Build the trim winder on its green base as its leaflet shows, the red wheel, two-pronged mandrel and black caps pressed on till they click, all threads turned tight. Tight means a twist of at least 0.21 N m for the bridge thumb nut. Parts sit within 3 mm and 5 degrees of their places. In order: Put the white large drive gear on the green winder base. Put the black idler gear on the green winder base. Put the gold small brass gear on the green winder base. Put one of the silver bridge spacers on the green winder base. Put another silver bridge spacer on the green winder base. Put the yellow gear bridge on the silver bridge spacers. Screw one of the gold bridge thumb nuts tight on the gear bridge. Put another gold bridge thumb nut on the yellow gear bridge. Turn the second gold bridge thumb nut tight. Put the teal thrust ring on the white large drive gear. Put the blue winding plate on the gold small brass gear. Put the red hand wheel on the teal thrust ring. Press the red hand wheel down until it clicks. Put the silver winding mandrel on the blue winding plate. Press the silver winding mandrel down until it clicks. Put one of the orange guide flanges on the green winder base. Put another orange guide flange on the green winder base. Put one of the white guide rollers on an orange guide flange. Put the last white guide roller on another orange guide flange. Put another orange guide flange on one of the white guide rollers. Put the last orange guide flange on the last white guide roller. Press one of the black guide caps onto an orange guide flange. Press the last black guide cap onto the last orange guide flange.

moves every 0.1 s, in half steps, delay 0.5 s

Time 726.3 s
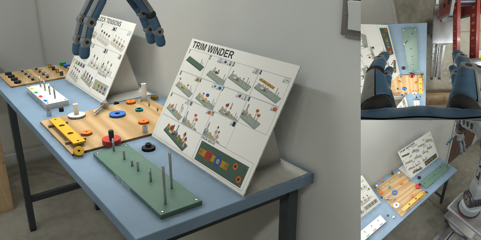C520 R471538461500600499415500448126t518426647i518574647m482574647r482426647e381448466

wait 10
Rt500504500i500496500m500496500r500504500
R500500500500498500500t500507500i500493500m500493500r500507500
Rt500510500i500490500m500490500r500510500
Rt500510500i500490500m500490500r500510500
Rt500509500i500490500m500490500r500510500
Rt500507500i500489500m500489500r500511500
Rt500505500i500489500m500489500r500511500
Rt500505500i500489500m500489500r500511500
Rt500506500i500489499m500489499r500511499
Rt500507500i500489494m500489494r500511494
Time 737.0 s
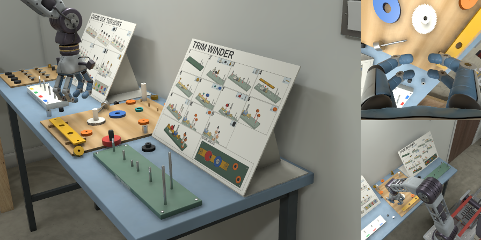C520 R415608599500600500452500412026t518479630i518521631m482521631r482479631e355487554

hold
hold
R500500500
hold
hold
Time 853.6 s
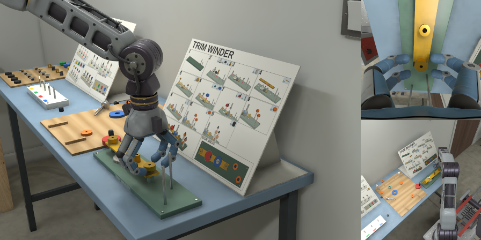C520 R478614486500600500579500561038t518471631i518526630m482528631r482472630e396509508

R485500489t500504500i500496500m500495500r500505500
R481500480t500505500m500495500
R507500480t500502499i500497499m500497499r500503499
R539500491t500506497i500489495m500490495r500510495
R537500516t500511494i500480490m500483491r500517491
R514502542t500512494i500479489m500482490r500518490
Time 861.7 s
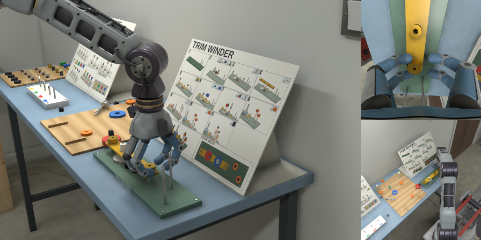C520 R480616489500600500579500561027t518478631i518521631m482521631r482478631e398511509

R514502540
R481500542
R460500522
R462500487
R486500458
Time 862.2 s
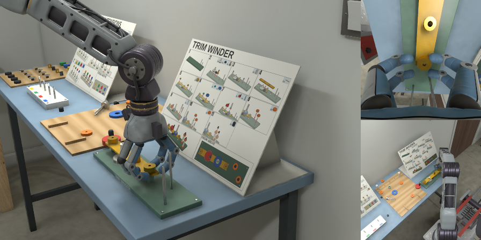C520 R479616483500600500579500561027t518479631i518523631m482521631r482479631e398512506

R519500458
R540502480
R538500513
R514502542
R481500542
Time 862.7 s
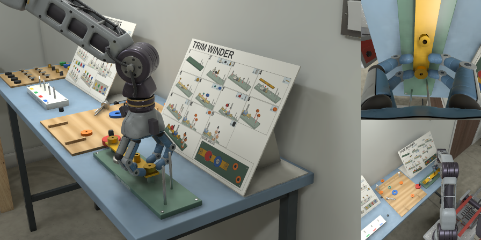C520 R475616488500600500579500561026t518479631i518521631m482522631r482478631e395508509

R460500520
R461500485
R486500460
R519500460
R541502476
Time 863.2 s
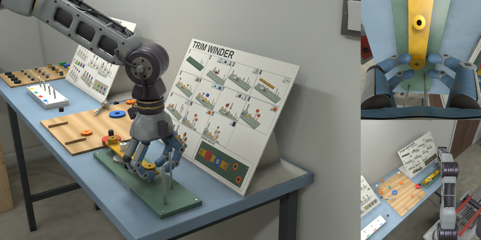C520 R481616487500600500579500561029t518476632i518521631m482521631r482479631e399512508

R536500487
hold
R502500500
hold
R501500506
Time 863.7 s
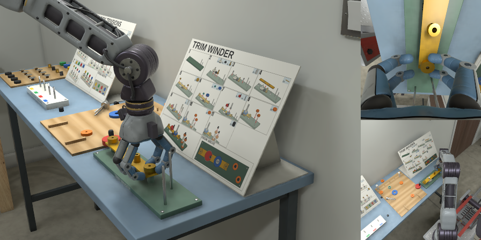C520 R476616484500600501579500561026t518479631i518522631m482522631r482479631e396510506

R502500526
R501500547
R479500542
R460500520
R461500485
R486500460
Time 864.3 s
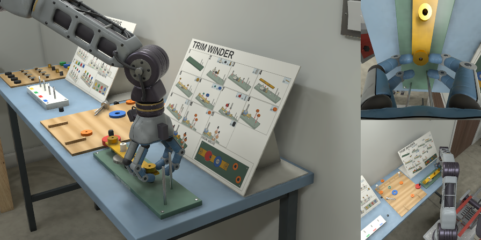C520 R481616482500600500579500561026t518479631i518521631m482521631r482479631e399513506

R519500460
R542500479
R538500513
R514502540
R481500542
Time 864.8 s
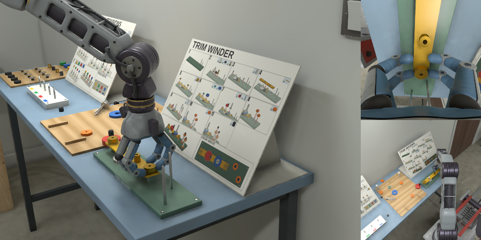C520 R475616488500600500579500561026t518479631i518521631m482522631r482478631e395508509

R460500520
R462500487
R486500460
R519500460
R540502480
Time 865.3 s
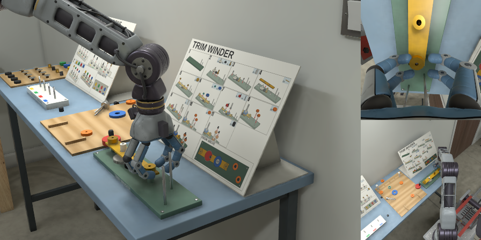C520 R481616487500600500579500561029t518476632i518521631m482521631r482479631e399512508

R538500513
R514500540
R481500542
R460500520
R461500485
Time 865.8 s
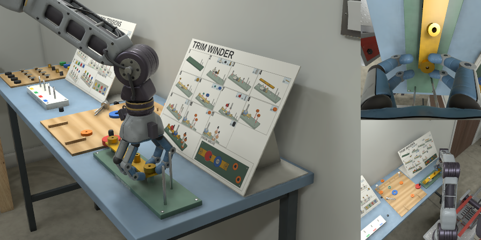C520 R476616484500600501579500561026t518479631i518522631m482522631r482479631e396510506

R486500460
R519502460
R540502480
R538500513
R514500542
